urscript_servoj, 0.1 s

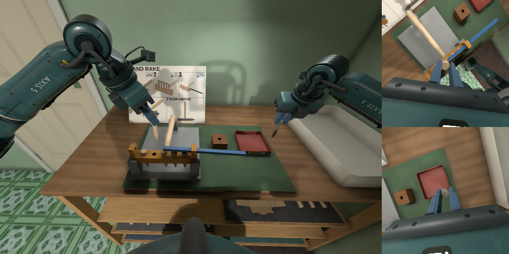R joints 76 57 -62 100 -109 92 43, 535 -318 999, 36 -4 -93, -9 -100 0, 18. L joints 82 40 -54 114 -91 101 19, 436 115 1073, 22 -28 -93, -78 -62 0, 18. Torso joints 363. Base. Head 1 39. Camera 115 2 1302, 78 1 -63, 2 -100 0
servoj([1.3342, 1.0003, -1.0814, 1.7438, -1.9108, 1.6140, 0.7456]) # right
rq_move(213) # right
servoj([1.4232, 0.6956, -0.9456, 1.9854, -1.5949, 1.7556, 0.3348]) # left
rq_move(213) # left
set_torso([0.363])
set_base([0.000, 0.000, 0.0000])
set_head([0.0168, 0.6791])

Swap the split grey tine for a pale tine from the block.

servoj([1.3346, 0.9996, -1.0819, 1.7433, -1.9117, 1.6146, 0.7459]) # right
rq_move(255) # right
servoj([1.3494, 0.7793, -0.9348, 2.0445, -1.5903, 1.7157, 0.2602]) # left
rq_move(255) # left
